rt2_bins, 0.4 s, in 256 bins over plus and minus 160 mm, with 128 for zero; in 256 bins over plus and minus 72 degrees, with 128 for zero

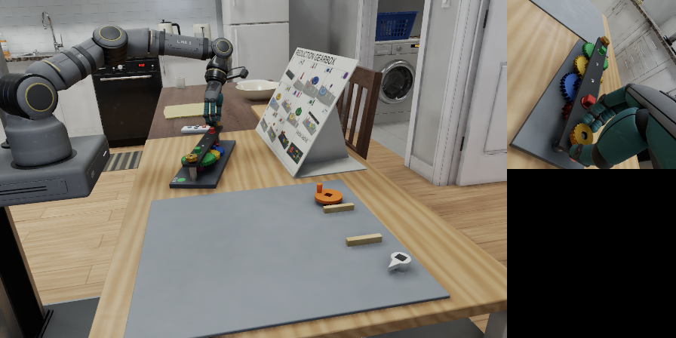R 506 116 81, 0 0 -100, -49 -87 0, 25, tips 12 20 105, 20 58 105, 4 58 105. Base. Camera 443 -945 363, 15 91 -39, 98 -18 -4

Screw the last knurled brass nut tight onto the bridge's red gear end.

0 128 128 128 128 128 207 148 129 126 128 128 132 128 129 132 128 128 128 128
